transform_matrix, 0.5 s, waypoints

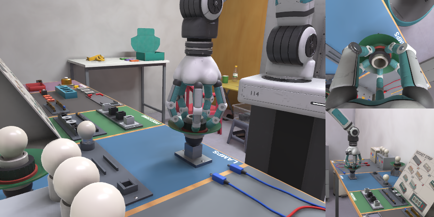R 455 -67 98, 0 0 -100, 26 96 0, 51, tips 0 -33 147, 31 -10 147, 20 27 146, -20 28 147, -32 -10 147. Camera 928 259 289, -71 -64 -28, -67 74 2
matrix: -0.965 0.263 0.003 0.455 0.263 0.965 -0.002 -0.067 -0.003 -0.001 -1.000 0.098; gripper: 0.051; thumb: 0.000 -0.033 0.147; index: 0.031 -0.010 0.147; middle: 0.020 0.027 0.146; ring: -0.020 0.028 0.147; little: -0.032 -0.010 0.147

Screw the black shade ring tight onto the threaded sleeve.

matrix: -0.262 0.965 -0.002 0.455 0.965 0.262 -0.004 -0.067 -0.004 -0.004 -1.000 0.096; gripper: 0.034; thumb: 0.000 -0.010 0.136; index: 0.001 0.000 0.130; middle: 0.001 0.001 0.131; ring: -0.001 0.002 0.130; little: -0.003 -0.001 0.131
